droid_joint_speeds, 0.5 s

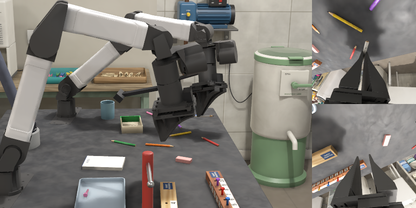R joints 13 18 86 61 83 18, 418 -182 110, 21 18 -96, 6 98 20, 22. L joints 13 49 47 73 71 -28, 516 161 64, 9 -36 -93, 68 70 -20, 5. Camera 476 -1400 540, -6 96 -28, 100 6 1

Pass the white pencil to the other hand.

[0.24, -0.17, 0.28, -0.52, -0.21, 0.42, 0.71, 0.04, -0.31, 0.52, -0.36, -0.38, 0.65, 0.99]
